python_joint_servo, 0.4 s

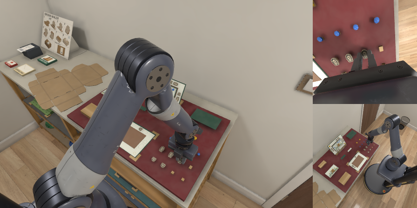R joints 18 48 99 0 32 -18, 448 -126 41, 0 0 -100, 0 -100 0, 18. Torso joints 545. Base. Camera 61 -285 764, 58 43 -69, 59 -81 -1
arm.servo_j([0.315, 0.846, 1.732, 0.000, 0.560, -0.315])
arm.gripper.move(0.018)
torso.move(0.545)
base.move(0.000, 0.000, 0.000)

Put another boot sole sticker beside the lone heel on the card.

arm.servo_j([0.206, 0.787, 1.752, -0.003, 0.599, 0.088])
arm.gripper.move(0.013)
